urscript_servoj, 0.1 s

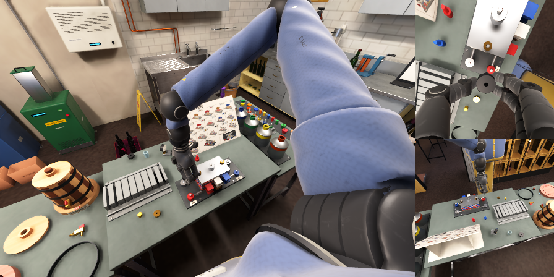R joints 116 35 -126 135 -61 1 -11, 531 -158 183, 0 1 -100, -96 -27 0, 27, tips 0 -25 176, 15 25 178, -15 25 177. Torso joints 794. Base. Camera 130 -47 776, 64 -36 -67, -49 -87 0
servoj([2.0286, 0.6031, -2.2042, 2.3648, -1.0569, 0.0177, -0.1946])
rq_move(210)
set_thumb([0.000, -0.025, 0.176])
set_index([0.015, 0.025, 0.178])
set_middle([-0.015, 0.025, 0.177])
set_torso([0.794])
set_base([0.000, 0.000, 0.0000])

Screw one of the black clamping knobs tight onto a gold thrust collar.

servoj([2.0758, 0.6911, -2.2458, 2.3590, -1.0667, 0.0450, -0.4417])
rq_move(235)
set_thumb([0.000, 0.004, 0.162])
set_index([0.015, -0.001, 0.168])
set_middle([-0.015, 0.002, 0.169])
